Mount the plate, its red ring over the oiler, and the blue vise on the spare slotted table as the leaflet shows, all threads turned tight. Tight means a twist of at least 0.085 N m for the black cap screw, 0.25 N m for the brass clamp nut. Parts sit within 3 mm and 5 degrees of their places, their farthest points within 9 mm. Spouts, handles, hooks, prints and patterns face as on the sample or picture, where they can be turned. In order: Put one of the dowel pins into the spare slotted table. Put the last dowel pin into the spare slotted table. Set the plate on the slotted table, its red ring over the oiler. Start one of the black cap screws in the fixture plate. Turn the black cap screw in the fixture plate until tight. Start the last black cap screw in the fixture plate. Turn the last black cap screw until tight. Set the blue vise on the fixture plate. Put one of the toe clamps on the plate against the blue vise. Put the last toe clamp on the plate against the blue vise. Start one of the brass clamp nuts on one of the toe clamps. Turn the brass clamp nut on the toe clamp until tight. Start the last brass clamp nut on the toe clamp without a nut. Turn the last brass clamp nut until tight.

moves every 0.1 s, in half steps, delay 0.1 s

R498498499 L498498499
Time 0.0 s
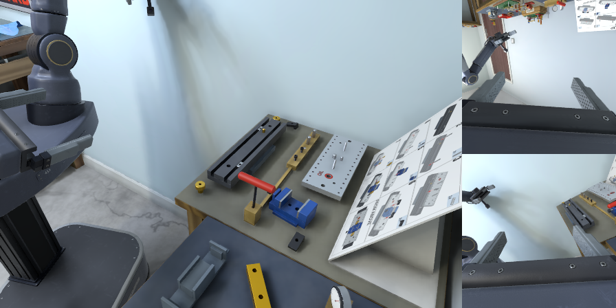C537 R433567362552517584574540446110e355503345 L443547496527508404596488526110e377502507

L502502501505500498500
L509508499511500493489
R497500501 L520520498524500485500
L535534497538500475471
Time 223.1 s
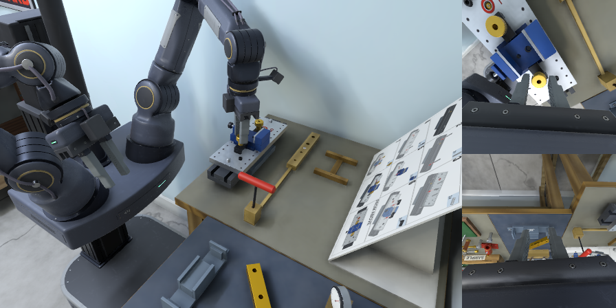C537 R448600360544587478544500590030e346549354 L508614416500600499548499412030e478537486

L498498499497384501500
L497498501500382500500
L499498502499386502470
L499500502499404502500
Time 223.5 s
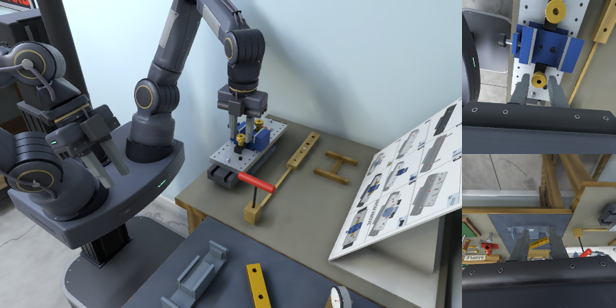C537 R448600360544587478544500590030e346549354 L508614416500600499597499475030e476536485

L499498502500430500500
L499498502500462500500
hold
hold
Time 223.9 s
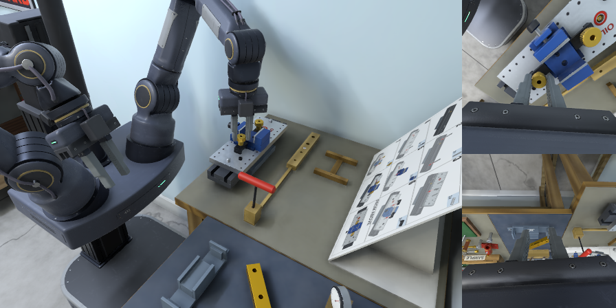C537 R448600360544587478544500590030e346549354 L508614416500600499598500518023e475536485

hold
hold
L499498502501518498500
L499498502501540498500
L499498502501572498500
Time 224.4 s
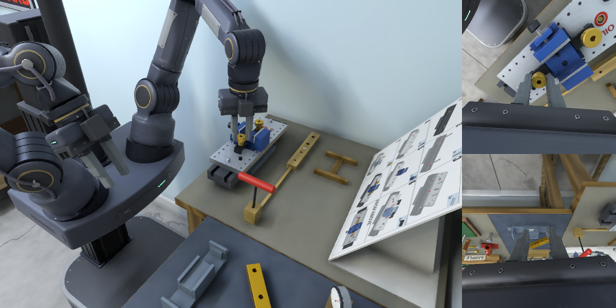C537 R448600360544587478544500590030e346549354 L508614416500600499600500510023e476536485

L499498502501600498500e510506508
L499498502501614498500
L499498502501616498500
L499498502499616496500
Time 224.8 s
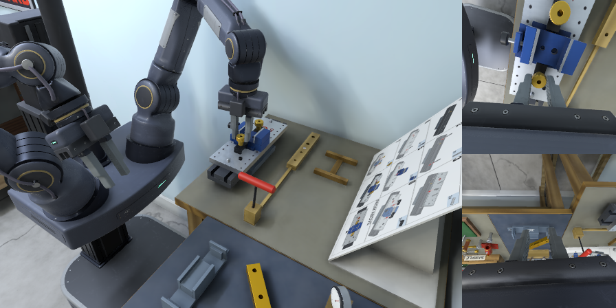C537 R448600360544587478544500590030e346549354 L508614416499600499583500444023e478537486

L499498502499618496500
L499498502499620497500
L499498502499618497500
L499498502499618497500e514508509
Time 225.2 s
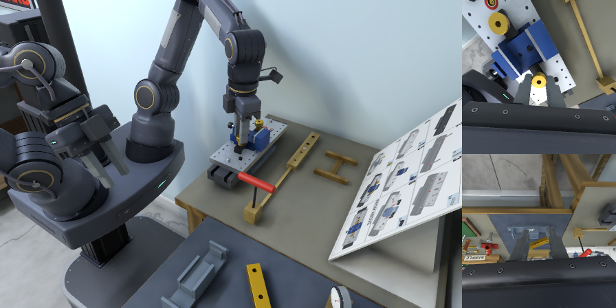C537 R448600360544587478544500590030e346549354 L508614416500600499513499401023e479538487

L500498500499618497500
L500498500499618497500
L500498500499620497500
L500498500501618498500
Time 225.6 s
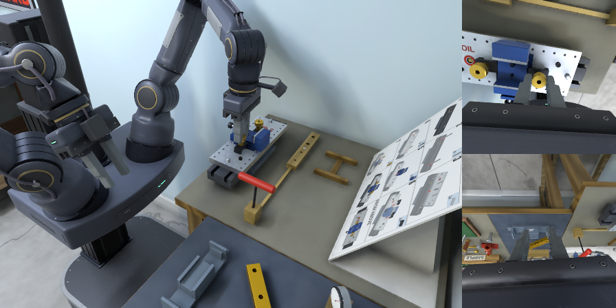C537 R448600360544587478544500590030e346549354 L508614416500600499435499424023e482540489

L500498500501618498500
L500498500499618497500e518512510
L500498500499616497500
L500498500499620496500
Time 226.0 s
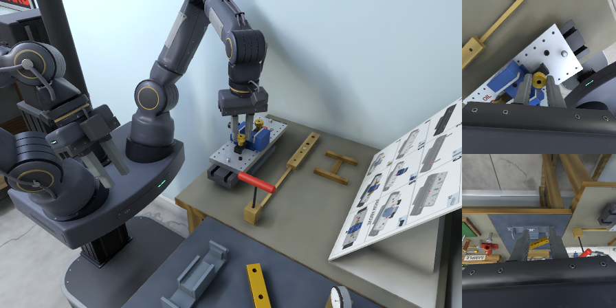C537 R448600360544587478544500590030e346549354 L508614416499600499400499497023e486542490

L498498499499616496500
L498498499499616496500e521516512
L498498499499618497500
L498498499499618497500
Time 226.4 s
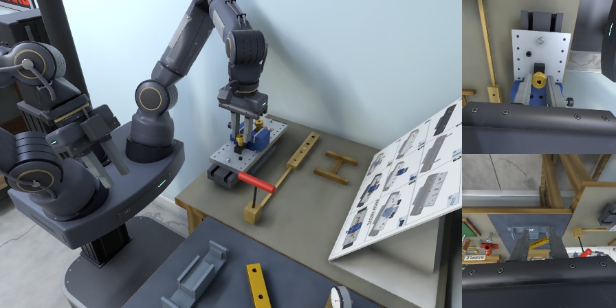C537 R448600360544587478544500590030e346549354 L508614416500600500431500572023e491546491

L497498501499614497510
L497498501499590497507
L497498501498556499500
L497498501498514499500e504506506
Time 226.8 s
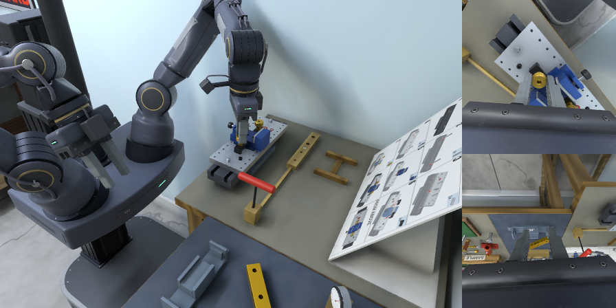C537 R448600360544587478544500590030e346549354 L508614416500600500494500600023e495549493

L497498501498472499500
L499500502498430499500
L500500500497400501500
L498498499499386502500
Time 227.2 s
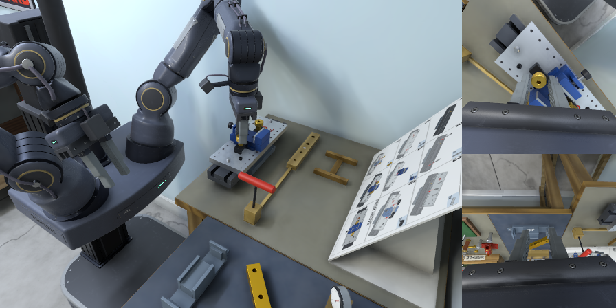C537 R448600360544587478544500590030e346549354 L508614416501600499467501594030e491546492

L497498501499382502500e477482492
L499498502499382502500
L499500502499382502500
L499498502500382500500
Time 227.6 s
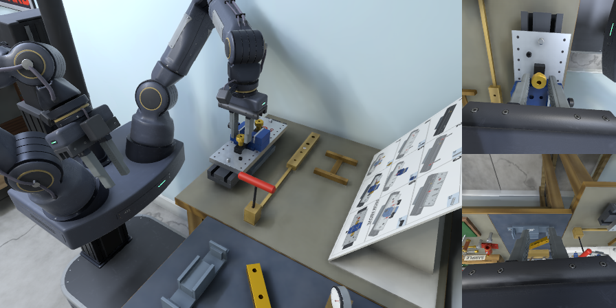C537 R448600360544587478544500590030e346549354 L508614416500600499408501539030e486543490

L497498501500384500500
L497498501499382502500
L497500501499382502500
L500498500499380502500e489494496
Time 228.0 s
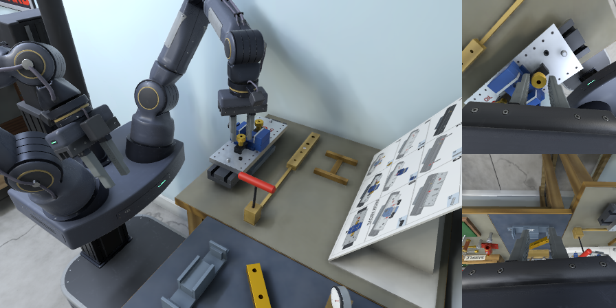C537 R448600360544587478544500590030e346549354 L508614416500600499409500458030e482540489

L498498499499380502500
L499498502500382500500
L499498502500382500500
L497500501497384501500
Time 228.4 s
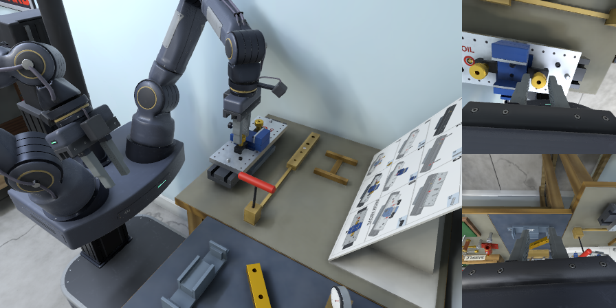C537 R448600360544587478544500590030e346549354 L508614416501600499471500404030e480538487

L497500501497382501500
L499498502499382502500
L499498502499384502500e497498497
L499498502499380502500
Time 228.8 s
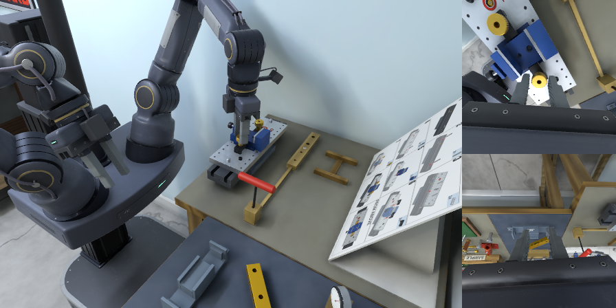C537 R448600360544587478544500590030e346549354 L508614416500600499552499414030e478537486

L499500502500382500500
L498498499500384500500
L498498499499386502470
L499498502499412502500
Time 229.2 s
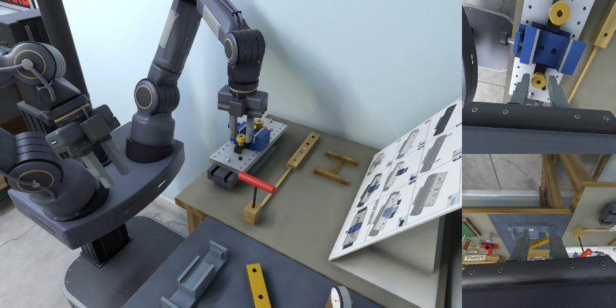C537 R448600360544587478544500590030e346549354 L508614416500600499598499481030e476536485

L499500502500442500500
L499500502500470500500
hold
hold
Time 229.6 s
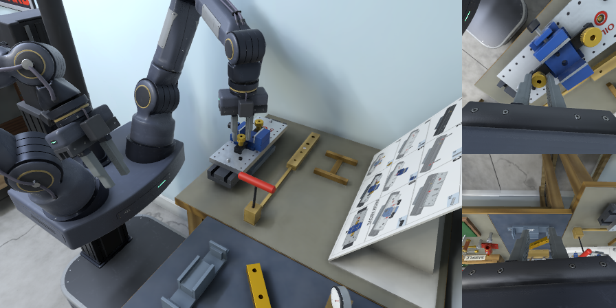C537 R448600360544587478544500590030e346549354 L508614416500600499598500518023e476536485

hold
hold
L499500502501518498500
L499500502501540498500
L499500502501572498500
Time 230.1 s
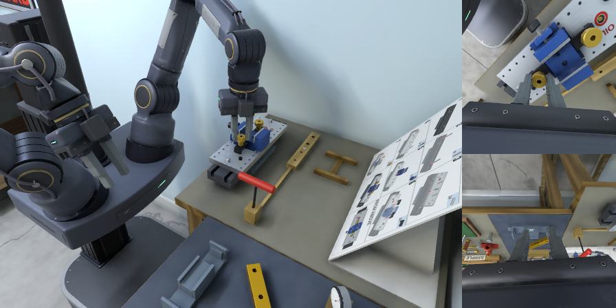C537 R448600360544587478544500590030e346549354 L508614416500600499600500510023e476536485

L499500502501600498500
L499500502501614498500e512506508
L499500502499616497500
L499500502499618497500
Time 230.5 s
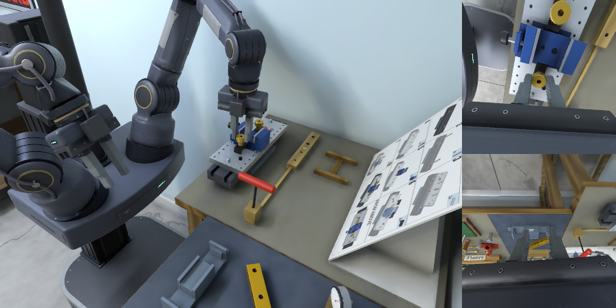C537 R448600360544587478544500590030e346549354 L508614416500600499582500443023e478537486

L499500502499618496500
L499500502499618496500
L499500502499618497500
L499500502498616499500
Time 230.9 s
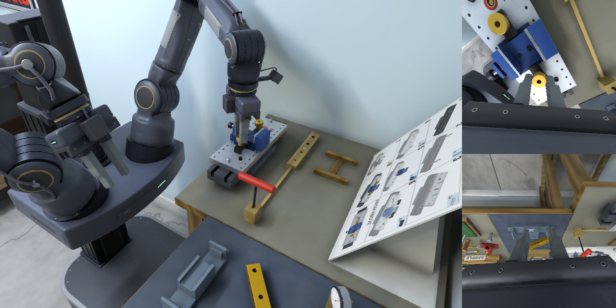C537 R448600360544587478544500590030e346549354 L508614416500600500514499401023e479538487

L500500500499620497500e516508510
L500500500499620497500
L500500500499618497500
L500500500501616498500
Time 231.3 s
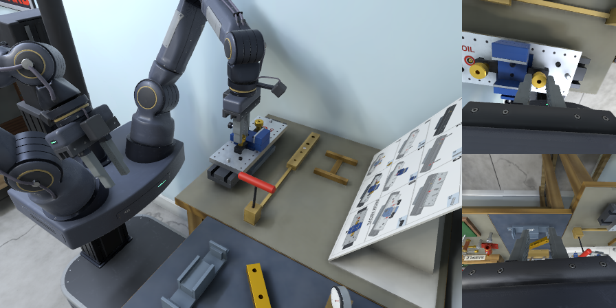C537 R448600360544587478544500590030e346549354 L508614416500600499435500424023e482540489

L500500500501616498500
L500500500501618498500
L500500500501618498500e520514509
L500500500499618497500
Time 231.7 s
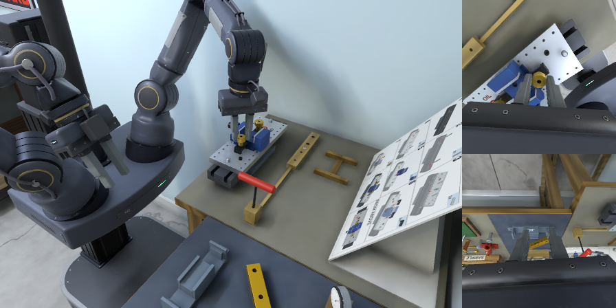C537 R448600360544587478544500590030e346549354 L508614416500600499400500498023e485542490

L498500499499616497500
L498500499499620496500
L498500499499620496500e526520511
L498500499499618497500
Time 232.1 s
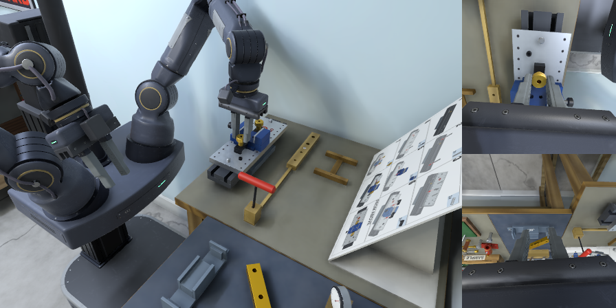C537 R448600360544587478544500590030e346549354 L508614416500600500431500573023e490545491

L498500499498612499510
L498500499498590499507
L497500501498558499500
L497500501498512499500
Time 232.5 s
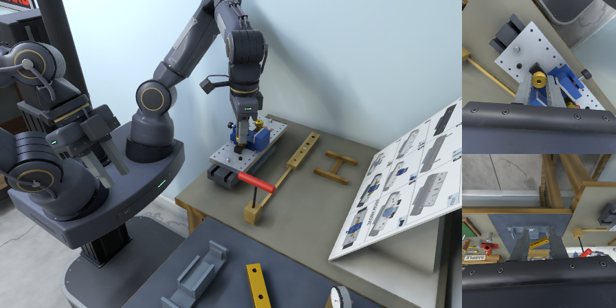C537 R448600360544587478544500590030e346549354 L508614416500600500494500600030e494549493

L497498501498472499500
L497498501498430499500
L497498501500400500500e477482492
L498498499499384502500
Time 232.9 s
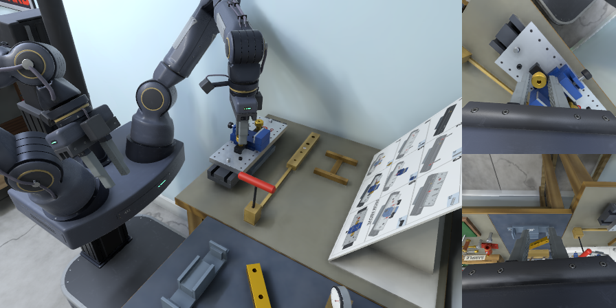C537 R448600360544587478544500590030e346549354 L508614416501600499467501594030e491546492

L500500500499384502500
L499498502499384502500
L497498501499382502500
L499498502500382500500
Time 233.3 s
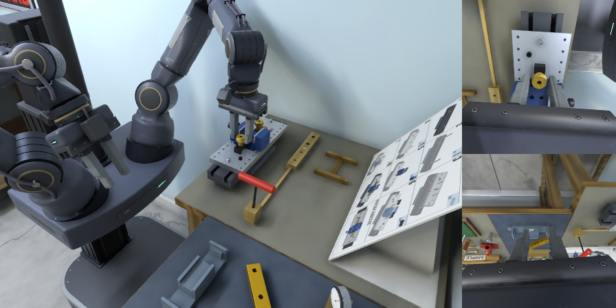C537 R448600360544587478544500590030e346549354 L508614416500600499408500539030e486542490

L499500502500384500500e487490495
L497500501499384502500
L499500502499384502500
L500498500500380500500
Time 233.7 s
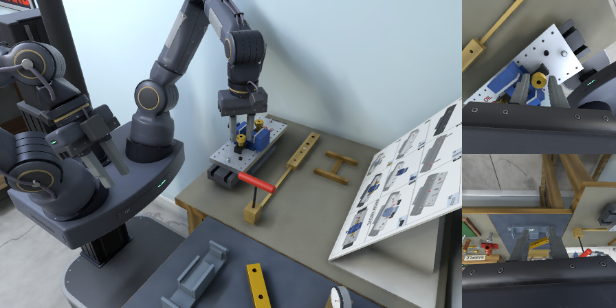C537 R448600360544587478544500590030e346549354 L508614416500600499410500457030e483540489

L497498501498384499500
L497498501497382501500
L499498502499380502500
L500498500499382502500
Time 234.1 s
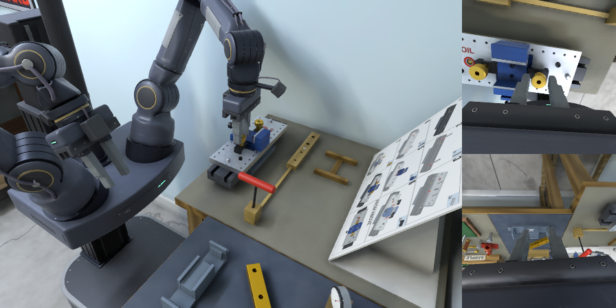C537 R448600360544587478544500590030e346549354 L508614416500600499471499404030e480538487

L499500502499382502500e494498498
L497500501499382502500
L499500502499384502500
L498498499500382500500
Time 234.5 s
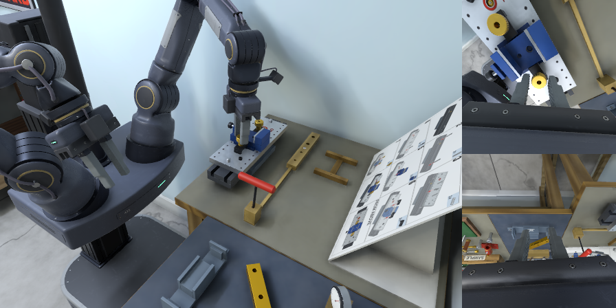C537 R448600360544587478544500590030e346549354 L508614416500600499551499414030e478537486

L499498502500380500500
L497498501500382500500
L499498502497388501470
L497498501497412501500
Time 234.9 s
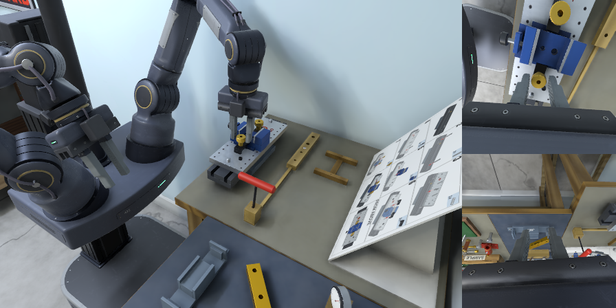C537 R448600360544587478544500590030e346549354 L508614416500600499598499481030e476536485

L499500502500440500500
L499500502500470500500
hold
hold
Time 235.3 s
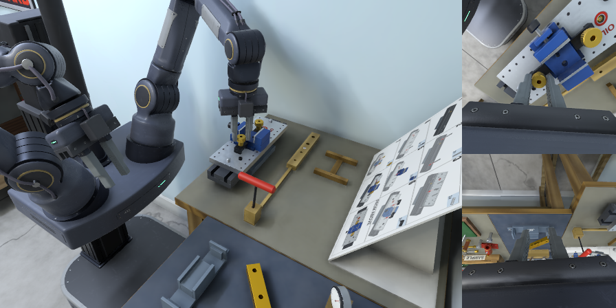C537 R448600360544587478544500590030e346549354 L508614416500600499598500518023e475536485

hold
hold
L497500501500524500500
L497500501501552498500
L499500502501582498500e511506506
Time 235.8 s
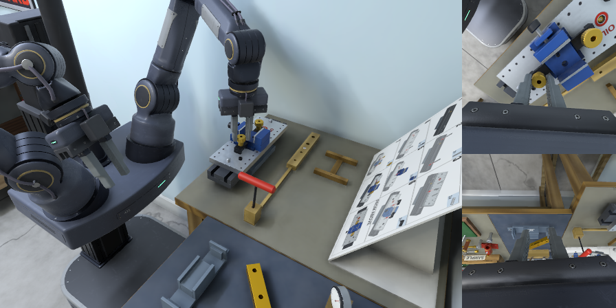C537 R448600360544587478544500590030e346549354 L508614416500600499600500507023e475536485

L499500502501602498500
L499500502501614498500
L499500502501618496500
L499500502499618496500
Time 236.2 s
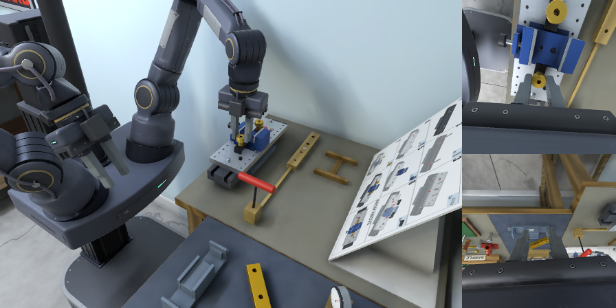C537 R448600360544587478544500590030e346549354 L508614416499600499579500439023e478537486

L499500502499618497500
L499500502499616497500
L499500502499618497500e512506508
L499500502499616497500
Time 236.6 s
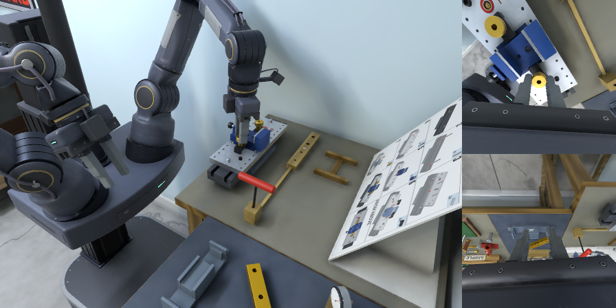C537 R448600360544587478544500590030e346549354 L508614416500600499508499400023e480538487

L499500502499618497500
L500500500499618497500
L500500500501616498500
L500500500501618498500e518512508
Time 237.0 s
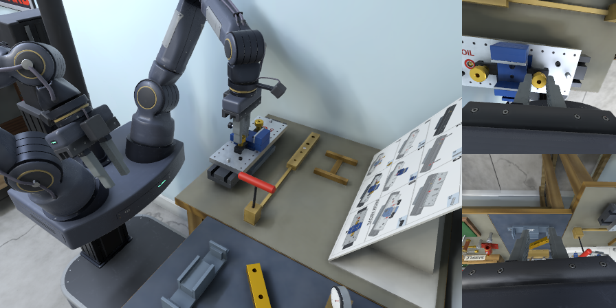C537 R448600360544587478544500590030e346549354 L508614416500600499431499427023e482539488

L499500502501618498500
L499500502501620498500
L499500502501620498500
L500500500499620496500
